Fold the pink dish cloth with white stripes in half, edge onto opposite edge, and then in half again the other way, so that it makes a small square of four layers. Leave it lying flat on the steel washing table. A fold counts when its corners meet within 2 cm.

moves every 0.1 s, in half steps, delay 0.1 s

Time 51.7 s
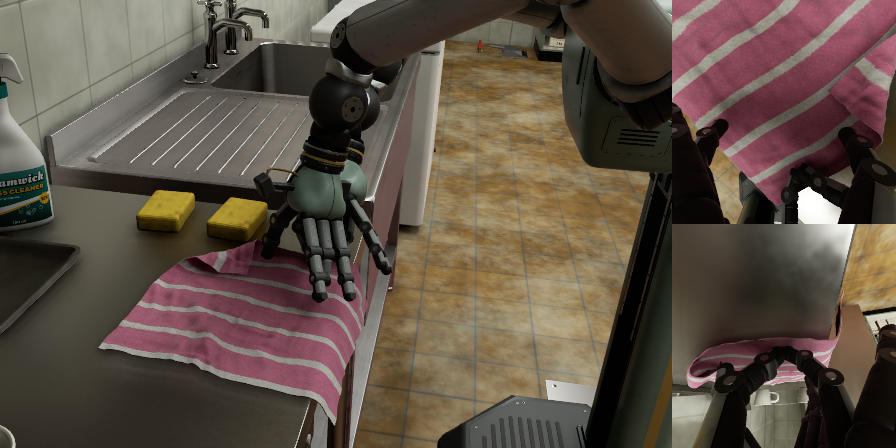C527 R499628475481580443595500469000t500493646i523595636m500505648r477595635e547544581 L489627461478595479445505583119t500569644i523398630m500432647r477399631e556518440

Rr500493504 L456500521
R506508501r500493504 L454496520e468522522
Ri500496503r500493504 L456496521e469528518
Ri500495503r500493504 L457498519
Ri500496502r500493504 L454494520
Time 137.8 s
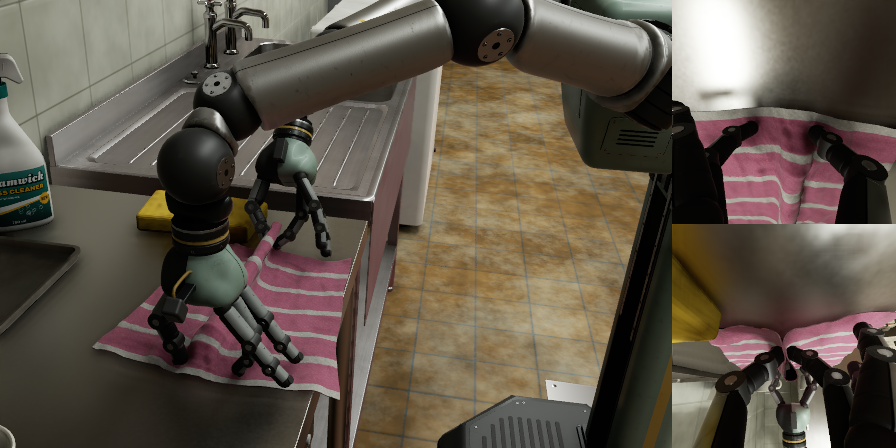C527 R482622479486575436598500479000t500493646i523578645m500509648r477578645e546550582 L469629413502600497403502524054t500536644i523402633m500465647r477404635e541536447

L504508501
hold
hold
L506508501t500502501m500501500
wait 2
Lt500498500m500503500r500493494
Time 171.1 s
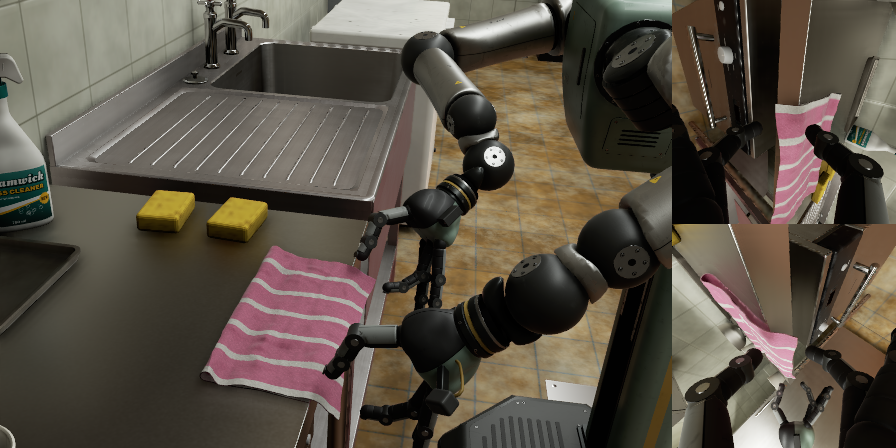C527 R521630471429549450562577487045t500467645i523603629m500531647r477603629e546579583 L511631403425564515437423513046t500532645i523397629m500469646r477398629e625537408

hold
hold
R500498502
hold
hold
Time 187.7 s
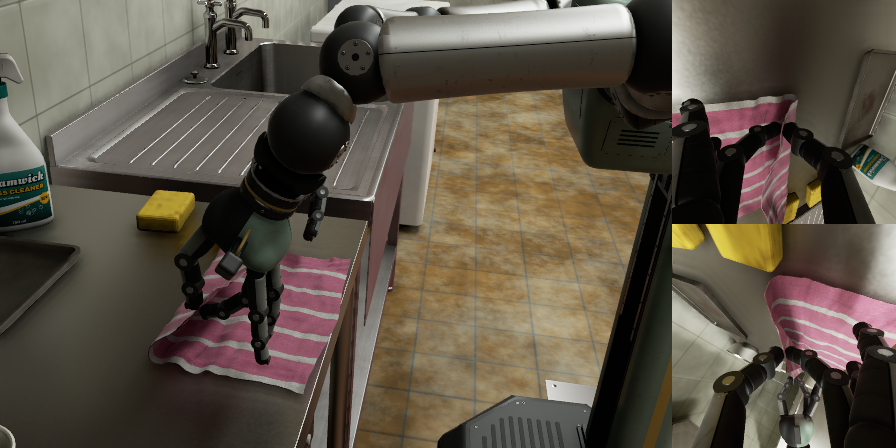C527 R480608479451566443586548481000t500491646i523578645m500508648r477577645e543569591 L469610412453588509414453519000t500507646i523413641m500490648r477422645e578533415

hold
R503498503
hold
L502496500
L502494500
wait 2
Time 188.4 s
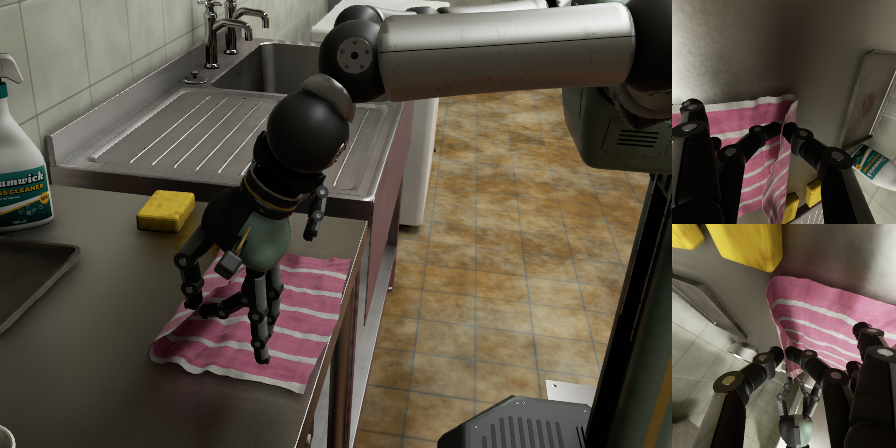C527 R480608479451566443586548482000t500491646i523578645m500508648r477577645e543569591 L469609412454588509414453519000t500507646i523413641m500490648r477422645e578533415

hold
R515500499502500502500 L516500500499500504500
R528504496501500506500 L530502496501500506500
R539506492500500508500 L538504494503498507500
R543508493502500509500 L543506493502498509500
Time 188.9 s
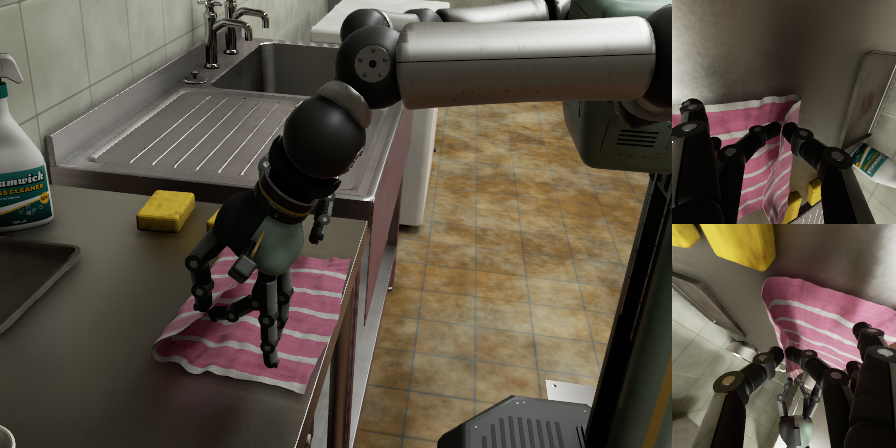C527 R485609478448565444584551482000t500491646i523578645m500508648r477577645e543571592 L473610411450586509416450518000t500507646i523413641m500490648r477422645e585538411

R541512493502500509500 L543510491500500508500e546582467
R536514494501500506500 L539512492500500508500e532616475
R528512496501500504500 L530510494501498506500e516622485
R521508499501500504500 L523508497e500598500
L517504498500500500500e502546502
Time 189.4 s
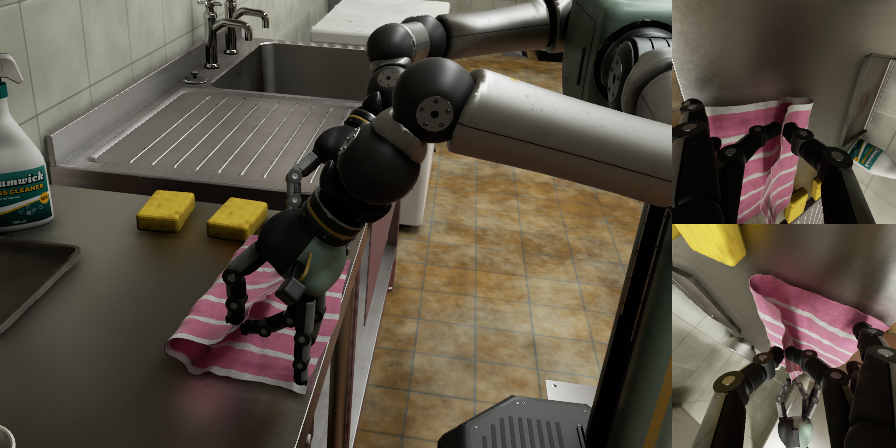C527 R493612476444562445581556482000t500491646i523578645m500508648r477577645e543574593 L481613410445583510419444517000t500507646i523413641m500490648r477422645e592568405

L508498502e502508500
hold
hold
hold
hold
hold
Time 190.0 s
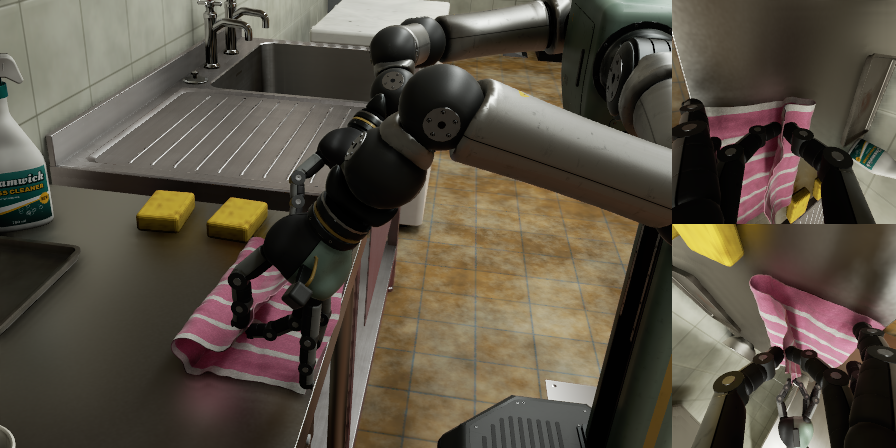C527 R493612477444562445581557483000t500491646i523578645m500508648r477577645e543574593 L482614410445583510419444518000t500507646i523413641m500490648r477422645e592569405

R502498500 L506500501
hold
R504498501
L503496503
hold
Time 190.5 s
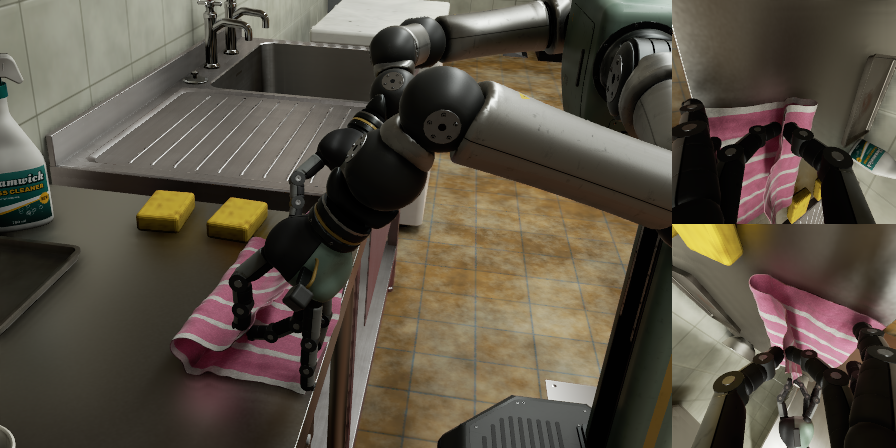C527 R493612476444562445581557483000t500491646i523578645m500508648r477577645e543574593 L482614410445583510419444518000t500507646i523413641m500490648r477422645e592570405

hold
hold
hold
hold
hold
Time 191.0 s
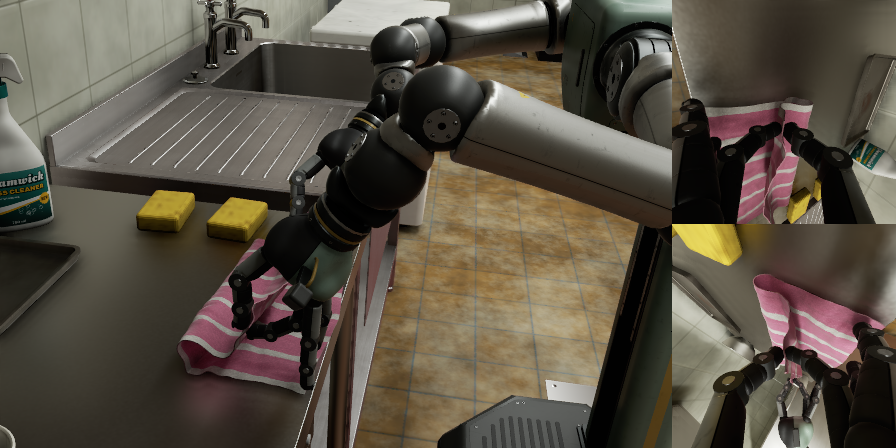C527 R493612476444562445581557483000t500491646i523578645m500508648r477577645e543574593 L482614410445583510419444518000t500507646i523413641m500490648r477422645e592570405

hold
hold
hold
hold
hold
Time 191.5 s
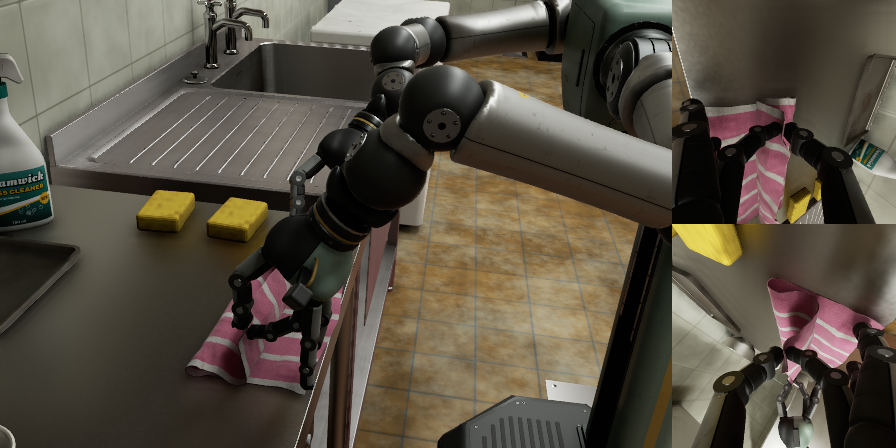C527 R493612476444562445581557483000t500491646i523578645m500508648r477577645e543574593 L482614410445583510419444518000t500507646i523413641m500490648r477422645e592570405

R495480503499500496500 L497480505499500496500
R489462504498500491500 L488462506498500491500e490348506
R482444508497500487500 L486444507496500489500e473334527
R477432509497500485500 L478436516497502485500e446348549
R474424508496500483500 L473424512496502481500
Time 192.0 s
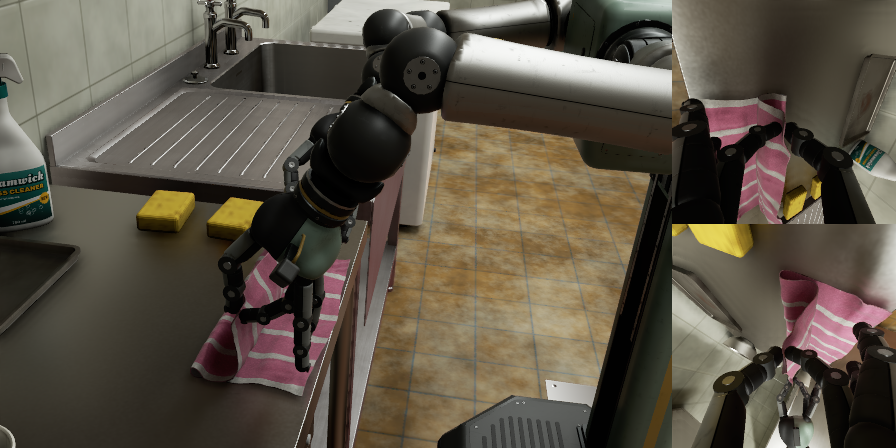C527 R490603477449565444585550482000t500491646i523578645m500508648r477577645e543568590 L479605410451587508415451518000t500507646i523413641m500490648r477422645e587536410

R474418506494500480500 L471420512497502479500
R476418505494500480500 L473420512496500481500
R482426506496500483500 L479428510496500483500
R480450508498500489500 L479452510
R471484510500500498500 L471486510
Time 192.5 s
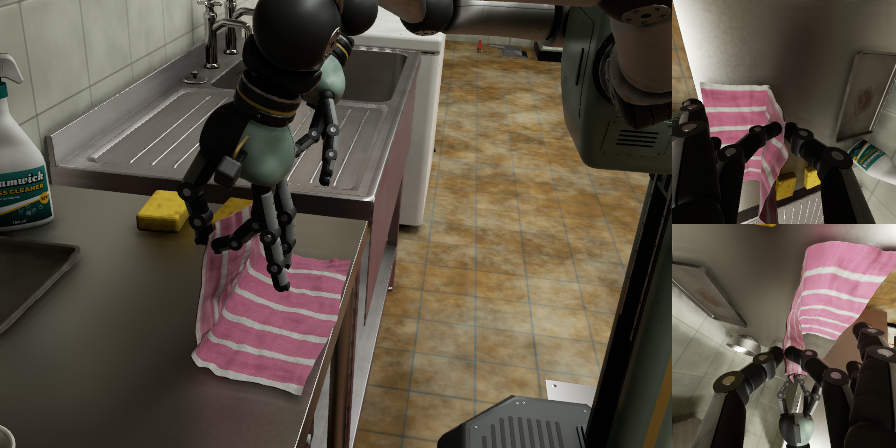C527 R483584478461571441592534480000t500491646i523578645m500508648r477577645e545553583 L471585412467594505408467520000t500507646i523413641m500490648r477422645e569516430

R461518510502500509500 L461520510501500506500
R448542513503500515500 L450542511503500513500
R447556515502500517500 L450554513504500517500
R458564515504500517500 L459562511504500519500
R482562508503500515500 L482560508502500517500
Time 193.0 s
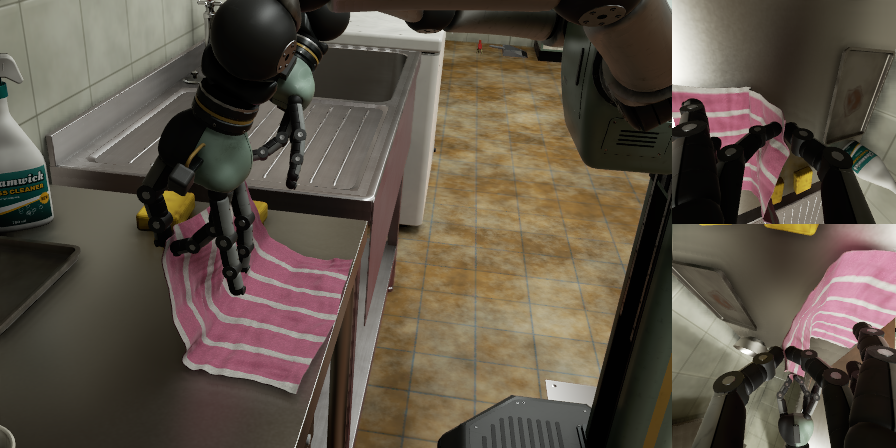C527 R471591481456569442589541481000t500491646i523578645m500508648r477577645e545556583 L460593415461592507410460519000t500507646i523413641m500490648r477422645e564522429

R510554500500500510500 L510552502502500511500
R538546496 L538542494
R563540492 L563536485e554538451
R572536488502500502500 L574534482501498504500
R569538485503500505500 L569534483501498506500
